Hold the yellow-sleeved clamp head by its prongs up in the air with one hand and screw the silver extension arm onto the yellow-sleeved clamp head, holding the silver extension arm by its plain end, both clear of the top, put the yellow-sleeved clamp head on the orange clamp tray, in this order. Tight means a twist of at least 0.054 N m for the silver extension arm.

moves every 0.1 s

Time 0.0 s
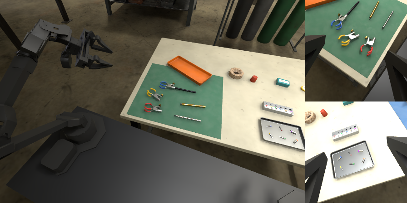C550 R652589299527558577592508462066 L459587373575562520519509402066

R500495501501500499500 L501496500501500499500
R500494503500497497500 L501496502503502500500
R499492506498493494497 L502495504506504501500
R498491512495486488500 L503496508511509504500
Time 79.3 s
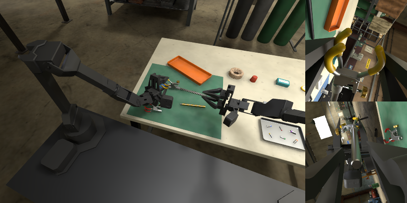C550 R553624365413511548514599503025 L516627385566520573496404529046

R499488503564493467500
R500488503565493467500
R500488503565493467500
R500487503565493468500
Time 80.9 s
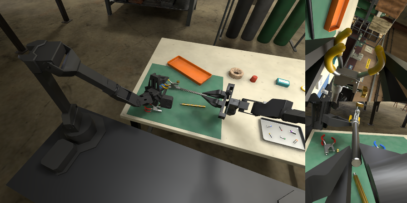C550 R553624365412511547540462583009 L516627385566520573496404529046

R500488504492502507500
R500488503473504518500
R500488503455506528500
R500488503444507533500
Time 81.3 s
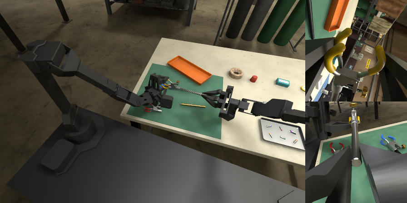C550 R553624365412511547547500588009 L516627385566520573496404529046

R500488503441508535500
R500488503440508535500
R500488503440508535500
R501488503440508535500
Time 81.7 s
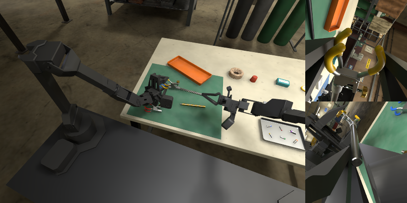C550 R553624365412511547542566562009 L516627385566520573497404529046

R501488503440508535500
R501488503441508535500
R501488503440508535500
R501488503440508535500
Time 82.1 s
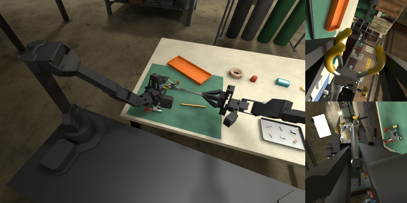C550 R553624365412511547505599487010 L516627385566520573497404529046

R501488503445507533500
R501488503455506527500
R501488503469504520500
R501488503484503512500
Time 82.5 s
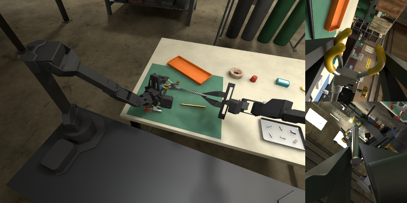C550 R553624365412511547479579443009 L516627385566520573497404529046

hold
hold
R501488503501501502516
hold
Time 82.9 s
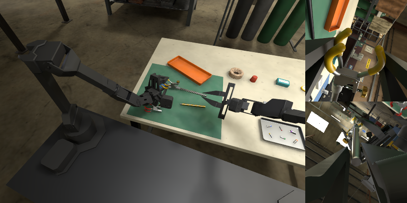C550 R553624365413511547476575438025 L516627385566520573497404529046

hold
hold
R500488503504500501500
R501488503517499494500
R501488503532497485500
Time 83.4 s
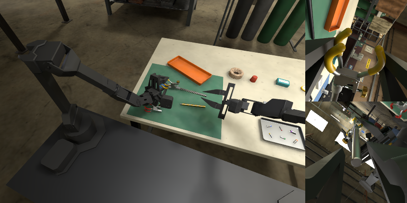C550 R553624365413511547478577441025 L516627385566520573497404529046

R501488502548495477500
R500488502557494472500
R500488503562494469500
R500488503563494468500
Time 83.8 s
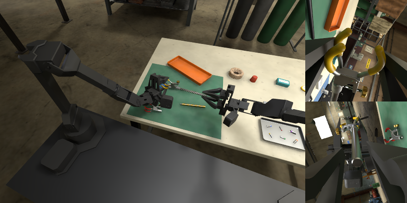C550 R553624365413511547514599503025 L516627385566520573497404529046

R500489503563493468500
R500489503563493468500
R500489502564493468500
R500489503565493468500
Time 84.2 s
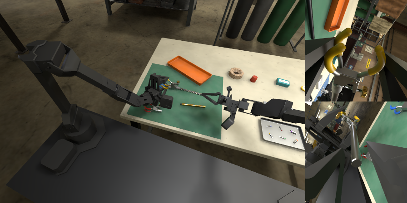C550 R553624365413511547543561566025 L516627385566520573497404529046

R501489503564493468500
R501489503564494468500
R501489503564494468500
R501489504564494468500
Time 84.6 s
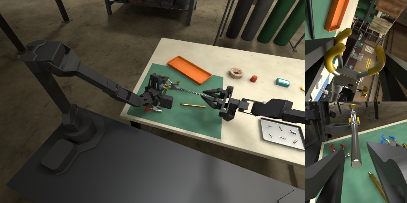C550 R553624365413511547546484588025 L516627385566520573497404529046

R501489503563494468500
R501489503563493468500
R501489503563493467500
R501489503563494468500
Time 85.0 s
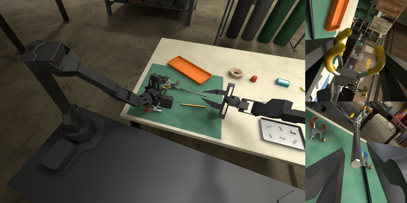C550 R553624365412511547519418554025 L516627385566520573497404529046

R501489504560494470500
R501488504553495474500
R501489504536497483500
hold
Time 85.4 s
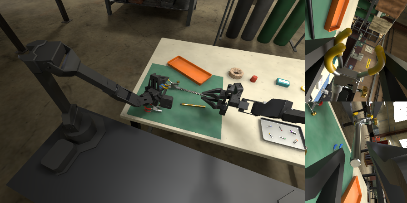C550 R553624365413511547491401507025 L516627385566520573497404529046

hold
hold
R501489503503500501475
hold
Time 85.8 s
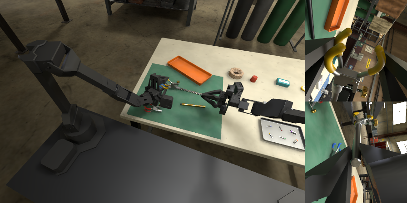C550 R553624365413511547489401503010 L516627385566520573497404529046

hold
hold
R501489503493502507500
R501489503475504517500
R501489503457506526500
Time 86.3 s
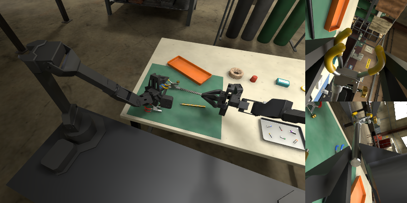C550 R553624365413511547498402519010 L516627385566520573496404529046

R500489503446507532500
R500489502443507534500
R500489502443507534500
R500488502443507534510
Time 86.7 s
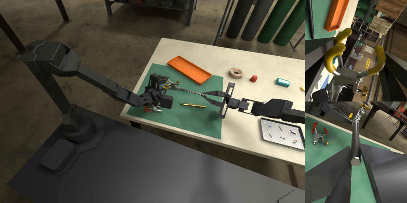C550 R553624365413511547533441574010 L516627385566520573496404529046

R500488502441507535507
R500488502440507536481
R500488502440507536500
R500488503440508536507
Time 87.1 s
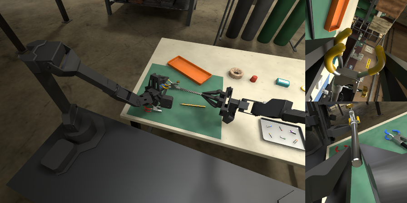C550 R553624365412511547548519585010 L516627385566520573497404529046

R500488503440508536500
R500488503439508536494
R500488502440507536483
R500489502440507536507
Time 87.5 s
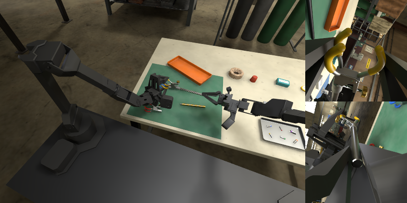C550 R553624365413511548536579549010 L516627385566520573497404529046

R500489502440507536500
R500489503439507536483
R500489503439507536500
R500489503445507533500
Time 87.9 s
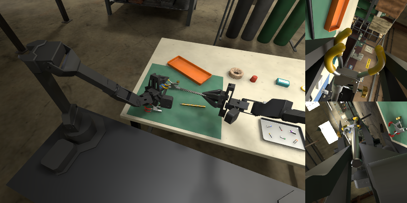C550 R553624365413511547500598478010 L516627385566520573497404529046

R500489503455506527500
R500489503469504519500
R500489502483502512500
R500488502494501506500
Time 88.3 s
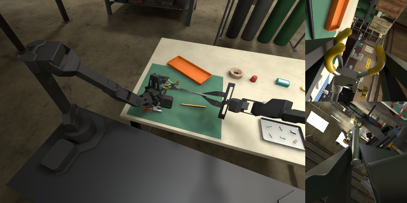C550 R553624365413511547477576439009 L516627385566520573497404529046

hold
hold
R500488502502500502521
hold
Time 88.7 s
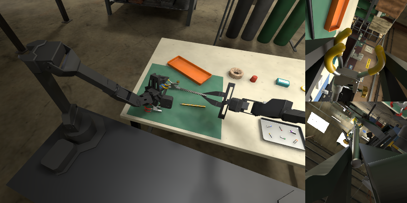C550 R553624365413511547476575438024 L516627385566520573497404529046

hold
hold
R502487501502500501500
R506485499503500500500
R514483495504501500512
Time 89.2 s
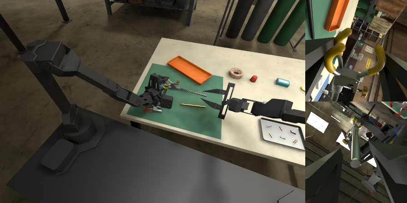C550 R553624365412511547477575438030 L517627385566520573497404529046

R525481490504501500500
R533480486506501498508 L504490501500500497500
R536480483509501494500 L505491504499498495500
R533480481512502489500 L506491507498496493500
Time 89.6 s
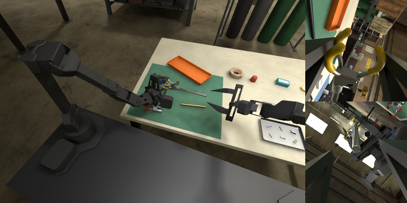C550 R561623361413514548479577440050 L517627385566520573497404529046

R527481480515502484500 L507490510497494491500
R520482479516501481500 L507489513495493488500
R514483478516500480500 L509489515494491485500
R510482477516499479500 L511489517492489481500
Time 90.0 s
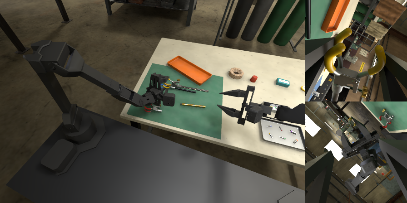C550 R568621354417523551494587451050 L518627387563519575487407534046

R508481477516498478500 L514488518490488478500
R505481475515497478500 L518488519488487474500
R505481475514497479500 L522488521487486471500
R505482477513498481500 L525488522486486468500
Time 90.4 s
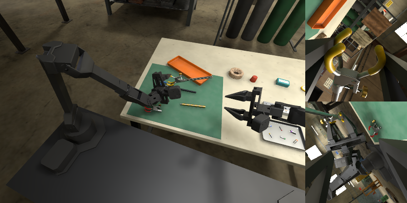C550 R571618348423535553517592464050 L522627392556516581462418543046

R504483480512498483500 L526488522485487466500
R503485483510497486500 L528488522485488465500
R502487487507498489500 L529488523484488464500
R501489491505498493500 L531488523484489464500
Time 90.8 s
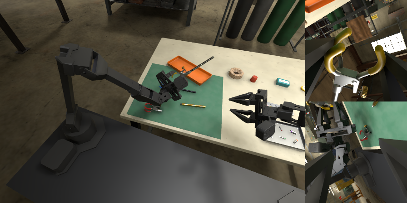C550 R573615342429543555534590473050 L530628398550513586431446549046

L532488522484491464500
L532488522483492465500
L533488521483493465500
L533487522483493465500
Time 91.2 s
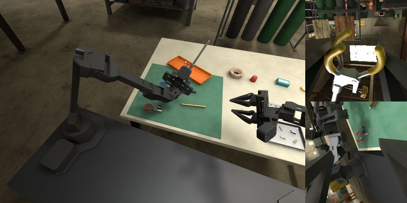C550 R573616342430545555538589474050 L540628404547513588414485548046

L532486523483493464500
L532485525482493464500
L531484526482494465500
L530483526481494465500
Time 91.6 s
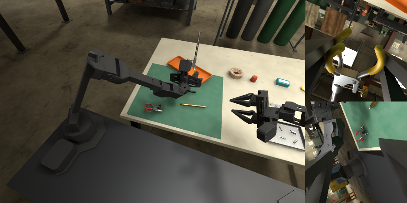C550 R573616342430545555538589474050 L548628409545515588412522542046

L529482526481494465500
L528482526480494466500
L527482526480495466500
L525483527479495467500
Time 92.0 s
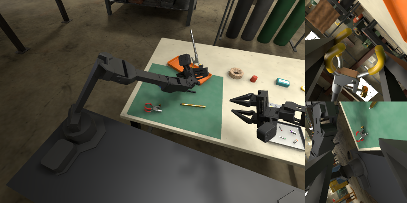C550 R573616342430545555538589474050 L558628417545520587426563524046

L523483527478495467500
L521484528477495468500
L520484527476495469500
L518485527475495470500
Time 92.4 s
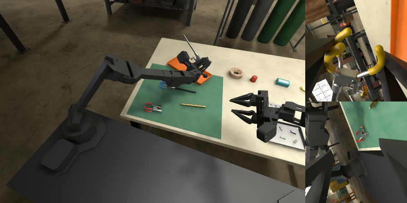C550 R573616342430545555538589474050 L564629424548528583450587500046

L516485527474495471500
L513486526475496472500
L509487524477496475500
L506487521479497478500
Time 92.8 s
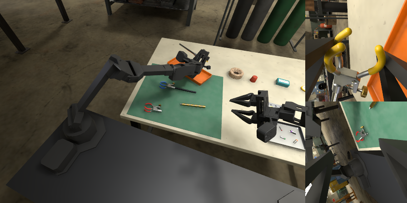C550 R573616341430545555538589474050 L568631431553538576475592471046

L505486518482497481500
L505485514485498483500
L504483512488499486500
L504482510492499488500
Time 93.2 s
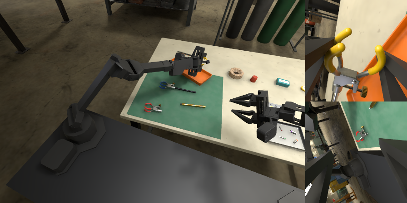C550 R573616341430545555538589474050 L569633435557544569491587452046

L503481509495500491500
R498490499 L503481507497500493500
hold
L502479505501500495500
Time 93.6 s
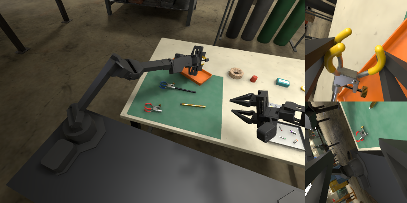C550 R573616341430545555538589474050 L569634436558547566495584446046

hold
hold
hold
L499479502501500496500
L497480500499500495500
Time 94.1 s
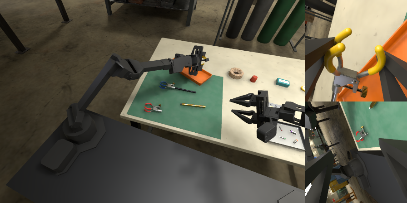C550 R573616341430545555538589474050 L570634436559546566496584445046

L494483498495500493500
L492485497493500491500
L492488499494500491500
L493492500496501493500
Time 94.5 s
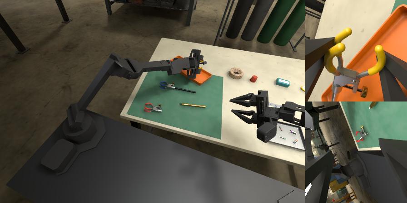C550 R573616341430545555538589474050 L568640434560551562498578438046

L498494498499503500500
L502492495500504506500
L504496495500505511500
L507498495500505514500
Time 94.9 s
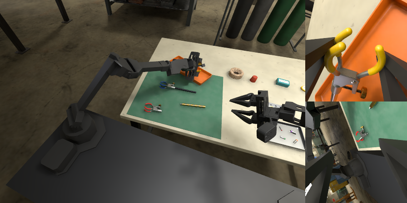C550 R573616341430545555538589474050 L567645433558557558489577437046

L509501493500506515500
L509501492500505515500
L509498493500504512500
L509495494501504509500
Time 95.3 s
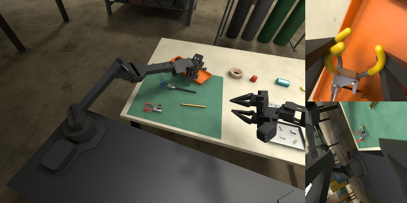C550 R573616341430545555538589474050 L567650432550567555472572437046

L508491495501503506500
L508490495501503505500
L507488496501502503500
hold
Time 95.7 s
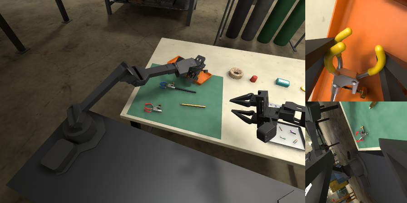C550 R573616341430545555538589474050 L567653431543573553462568437046

L507485497
L507485497502501498500
hold
hold
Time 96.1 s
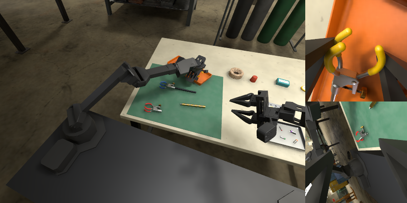C550 R573616341430545555538589474050 L568654431542574553461567437046

L505484500502501498510
L503483503501500498500
L502483505
L502483506501499498506
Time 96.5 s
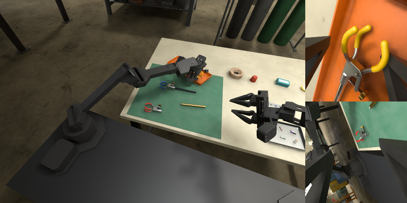C550 R573616341430545555538589474050 L568653431541574553461567437056

L502482508
L502482507
L502477504
L502469499502500497500
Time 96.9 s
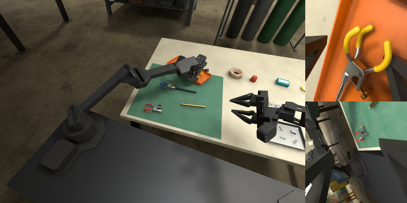C550 R573616341430545555538589474050 L568652432540575553461566436062

L498460496
L495447491
L487431486503501495500
L480420481
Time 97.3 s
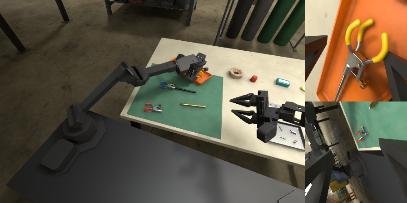C550 R573616341430545555538589474050 L565648430539576552460565436062

L471421476503501493500
L463427473
L457435471
L456441470
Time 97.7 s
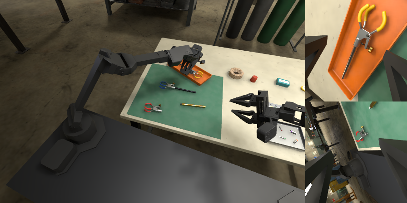C550 R573616341430545555538589474050 L554632423541575553461566436062

L459447472503501496500
L465453476
L473461481
L481467487
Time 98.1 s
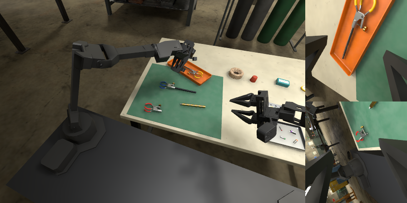C550 R573616341430545555538589474050 L543623417541574553461567437062

L489473492502500497500
hold
L498479496
hold
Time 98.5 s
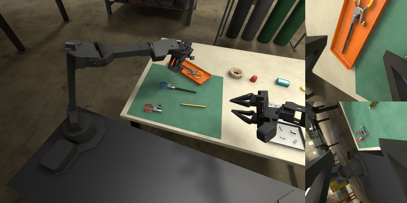C550 R573616341430545555538589474050 L539621415540574553461567437062

hold
hold
hold
hold
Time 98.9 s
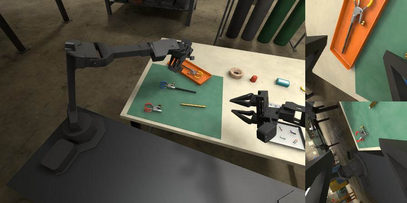C550 R573616341430545555538589474050 L539621415540574553461567436062

hold
hold
hold
hold
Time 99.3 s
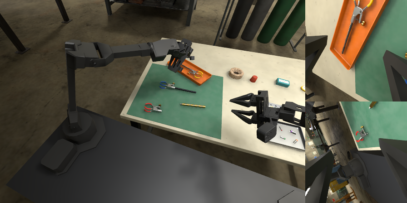C550 R573616341430545555538589474050 L539621415540574553461567436062

done
